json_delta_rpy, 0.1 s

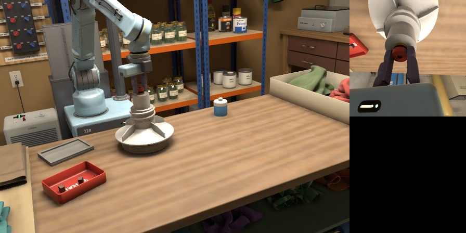R 547 114 208, 1 0 -100, -29 96 0, 26. Base. Camera 1591 -224 521, -86 37 -37, 42 91 -6

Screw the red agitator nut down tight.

{"arm": {"position": {"x": 3.3, "y": 0.3, "z": 0.0}, "rotation": {"roll": 0.1, "pitch": 0.6, "yaw": -11.9}, "grip": 0.21}}
